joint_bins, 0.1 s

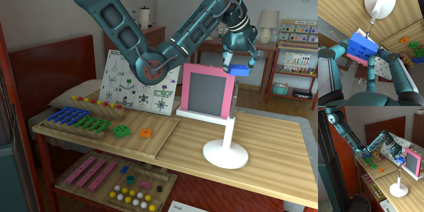R joints 9 29 108 3 -92 -144, 583 -12 1122, 22 38 -90, -84 55 3, 41, tips 0 -63 154, 10 6 154, -10 6 153. Torso joints 813. Base. Camera 0 -605 1340, 43 80 -42, 89 -46 3

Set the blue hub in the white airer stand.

130 127 130 130 128 126 45 128 128 128 128 128 128 128 128 128 128 128 128 128
